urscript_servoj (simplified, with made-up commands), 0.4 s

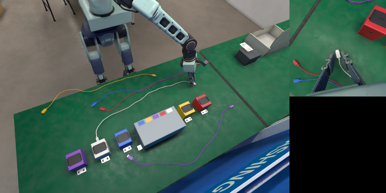R joints 0 70 46 86 105 -32 33, 588 349 24, 26 27 -93, 71 -70 0, 27. Torso joints 411. Base. Camera 941 -195 764, -44 26 -86, 44 90 5
servoj([0.0019, 1.2218, 0.8092, 1.4958, 1.8288, -0.5557, 0.5737])
rq_move(205)
set_torso([0.411])
set_base([0.000, 0.000, 0.0000])

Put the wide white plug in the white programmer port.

servoj([0.0010, 1.2235, 0.8085, 1.4945, 1.8297, -0.5571, 0.5727])
rq_move(224)
set_base([0.000, 0.000, 0.0002])
